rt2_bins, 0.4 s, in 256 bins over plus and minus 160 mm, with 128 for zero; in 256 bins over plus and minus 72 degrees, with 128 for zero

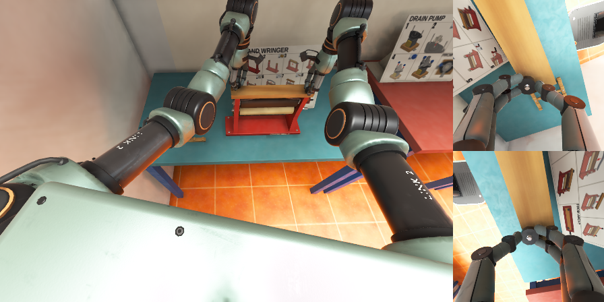R 690 -207 255, -1 0 -100, 100 -1 -1, 17, tips 0 -18 145, 12 17 147, -12 16 146. L 663 74 255, -1 0 -100, -96 28 0, 17, tips 0 18 145, 12 -17 146, -12 -17 146. Base. Camera 121 13 692, 47 9 -88, 19 -98 0

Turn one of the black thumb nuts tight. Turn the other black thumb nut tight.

0 128 130 128 128 127 39 250 128 128 128 128 128 128 128 128 128 128 129 128 127 128 39 250 128 128 128 128 129 128 128 128 128 128 128 128
